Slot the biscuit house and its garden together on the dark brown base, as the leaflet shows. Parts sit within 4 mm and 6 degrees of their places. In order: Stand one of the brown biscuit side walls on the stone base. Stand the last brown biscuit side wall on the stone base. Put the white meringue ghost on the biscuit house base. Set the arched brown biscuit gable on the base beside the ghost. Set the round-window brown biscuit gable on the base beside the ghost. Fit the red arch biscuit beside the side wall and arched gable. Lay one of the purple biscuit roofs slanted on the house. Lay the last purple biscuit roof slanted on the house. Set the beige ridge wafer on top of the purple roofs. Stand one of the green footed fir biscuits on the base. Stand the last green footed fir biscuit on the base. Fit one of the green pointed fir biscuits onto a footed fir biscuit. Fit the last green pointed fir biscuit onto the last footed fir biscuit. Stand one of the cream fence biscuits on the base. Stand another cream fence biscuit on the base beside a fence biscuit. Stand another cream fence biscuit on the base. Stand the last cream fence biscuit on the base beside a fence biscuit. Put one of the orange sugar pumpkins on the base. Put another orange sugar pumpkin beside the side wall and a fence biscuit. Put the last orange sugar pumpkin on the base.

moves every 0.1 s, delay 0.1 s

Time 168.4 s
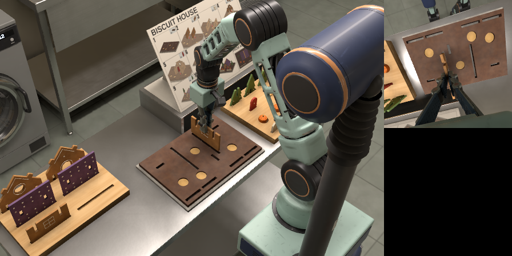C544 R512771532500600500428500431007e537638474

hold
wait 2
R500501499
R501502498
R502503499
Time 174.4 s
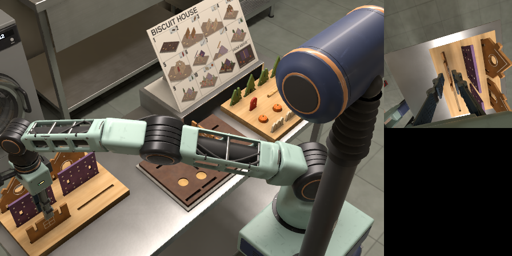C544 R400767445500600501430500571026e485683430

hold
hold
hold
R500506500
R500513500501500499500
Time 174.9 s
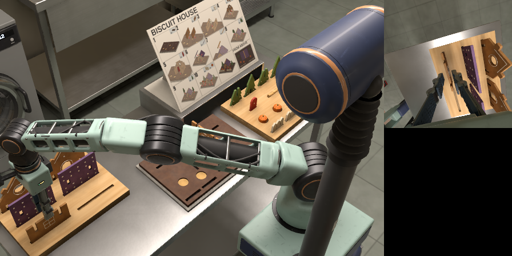C544 R400767445500600501429500571026e485682429

R500517499
R499517500
R500512500
R500505500
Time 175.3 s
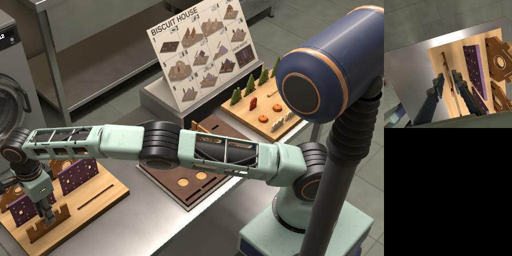C544 R400774445501600501429500571026e484686429

R500501500
hold
R500500500500500501482
hold
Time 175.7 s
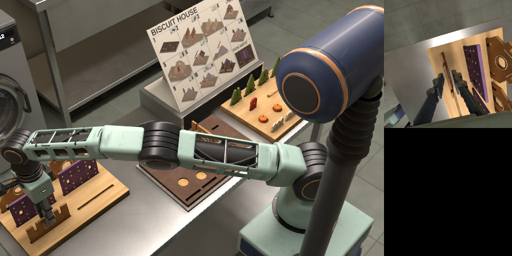C544 R400775445501600501429500571026e484686429

hold
hold
hold
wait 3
R500496500
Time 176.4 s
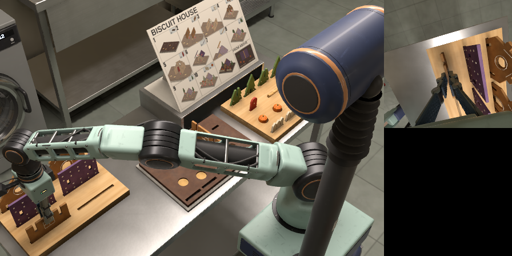C544 R400775445500600501429499571007e484685429

R500491500
R501483501
R504478503500498499500
R514477510500495499500
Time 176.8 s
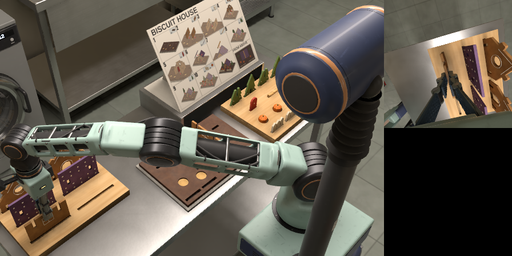C544 R400769446500600501429499571007e485683429

R525481517500491500500
R533488522500487500500e519459497
R536494524500483500500e520463500
R537498525500482499500
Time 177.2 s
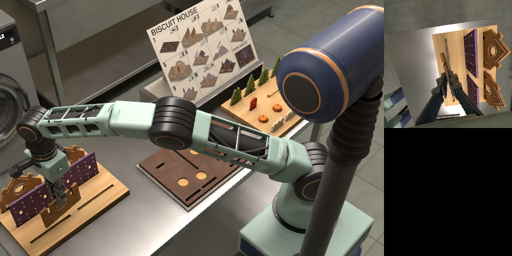C544 R411762454500600501419499558007e491669428

R537500526500482499500
R537500526500482499500
R538500526500482499500
R538500526500482499500
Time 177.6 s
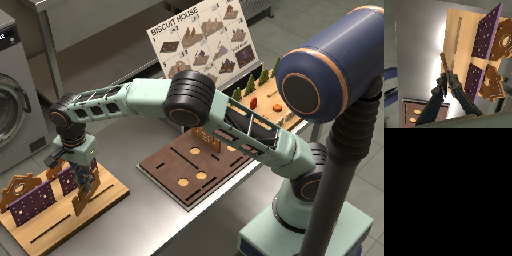C544 R427762465500600501406499534007e500656432

R537499526500482499500
R536500526500482499500
R537500526500482500500
R537500526500483500500
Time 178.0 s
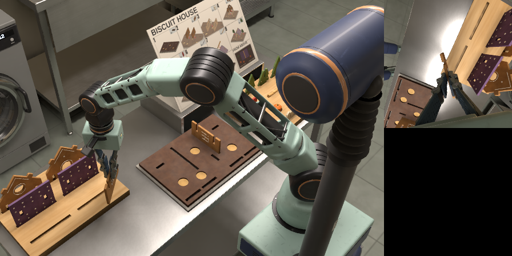C544 R444762477500600501400500507007e509646439

R537499526500483499500
R536499526500482499500
R536500526500482499500
R538500527500482499500
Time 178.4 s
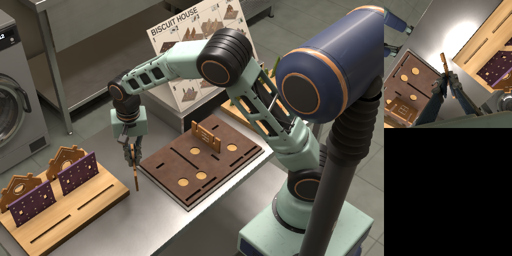C544 R460762489500600501402500480007e517640446

R537500527500482500500
R537500526500482500500
R537500526500482499500
R536501526500482499500
